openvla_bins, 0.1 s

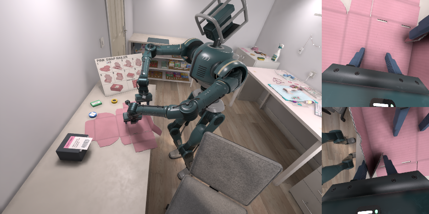R -121 20 1081, -3 88 47, -93 14 -33, 45. L -199 97 1017, -24 41 88, 95 -12 31, 60. Base. Camera 1551, 10 -79 -61

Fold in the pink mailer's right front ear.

128 122 123 128 128 128 103 128 128 128 128 128 128 139 128 128 128
